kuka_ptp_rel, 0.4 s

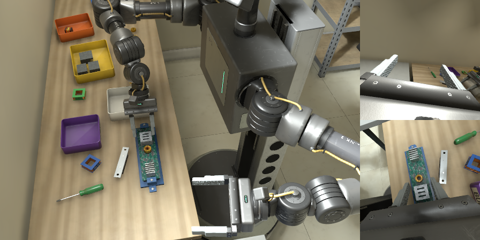R joints 93 16 -92 124 -55 -12 -69, 401 55 95, 6 56 -82, 99 -10 0, 53. L joints 92 135 -84 143 -9 8 -86, 333 479 327, 96 -28 -7, -28 -96 -1, 110. Torso joints 642. Base. Camera 453 827 1049, -15 -63 -76, -97 24 -1

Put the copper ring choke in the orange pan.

R: PTP_REL {A1 -0.23, A2 -1.35, A3 -0.12, A4 -0.93, A5 -0.09, A6 -0.06, A7 -0.21}
L: PTP_REL {A1 0.07, A2 0.01, A3 -0.20, A4 -0.22, A5 0.04, A6 0.20, A7 -0.12}
